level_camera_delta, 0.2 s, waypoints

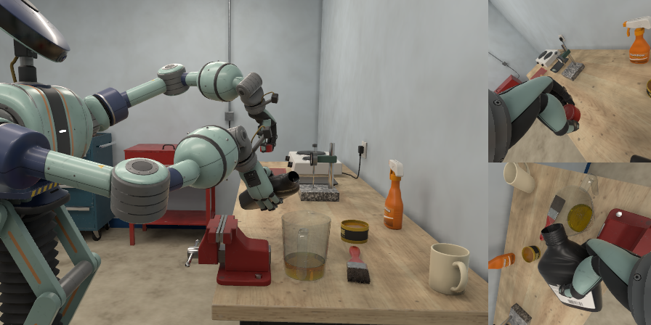R 84 247 1069, 40 30 86, 22 88 -41, 49, tips 16 19 124, 21 83 126, 4 83 126, -12 84 121. L 75 165 1290, 0 100 1, -44 1 -90, 31, tips 15 -23 124, 23 -67 125, 6 -69 125, -10 -43 55. Camera 439, 0 16 99, 100 0 0

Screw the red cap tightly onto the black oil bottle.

R500498499503500502485t504540485i499481497m501480496r500494499 L500500500500500500485t505461484i498520493m499519493r500501500
